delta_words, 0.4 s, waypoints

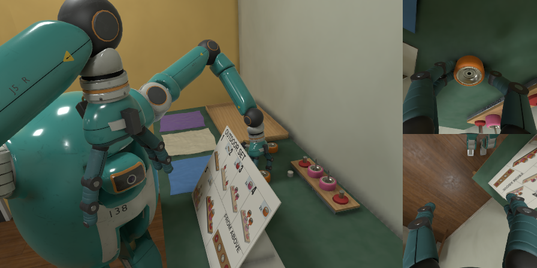R -132 255 362, 1 100 0, 57 -1 82, 126, tips 0 -75 146, 12 74 147, -12 74 147. L 184 644 929, 12 98 -14, 77 0 64, 49, tips 0 33 145, 12 -32 147, -12 -33 147. Base. Camera 667, -4 43 90, 100 9 0

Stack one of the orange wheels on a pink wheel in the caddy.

R right 0 tipright 1 L right 4 up 49 near 2 cw 1 close 14t500491498i500507499m500508499 B500500500
